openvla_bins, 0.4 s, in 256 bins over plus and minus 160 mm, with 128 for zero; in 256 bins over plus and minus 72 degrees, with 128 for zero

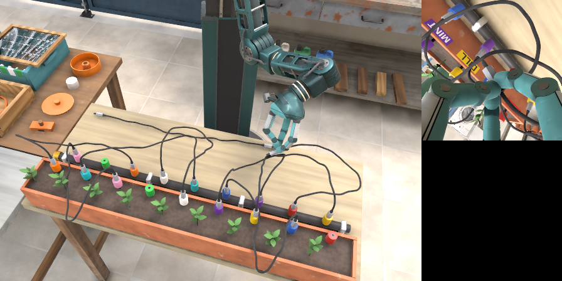R 188 18 1018, -24 93 29, 97 20 17, 1, tips 0 2 143, 10 6 151, -10 6 151. Base. Camera 982, 0 -63 -78

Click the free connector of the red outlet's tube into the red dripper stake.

176 178 63 117 164 114 85 128 128 128 128 128 128 128 128 128 128 128 128
